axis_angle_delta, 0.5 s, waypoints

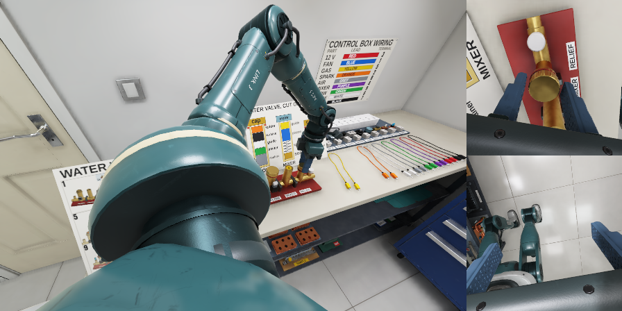R 308 -280 368, 0 0 -100, 0 -100 0, 110. L 471 443 109, -1 -1 -100, -44 -90 1, 43. Base. Head 71 38. Camera 57 81 533, 26 74 -62, 95 -33 0

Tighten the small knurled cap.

right position: 0.0 0.0 0.0
left position: 0.0 0.0 0.0; rotation: 0.05 0.02 1.00 2.3; gripper: 2.5
base: 0.0 0.0 0.0
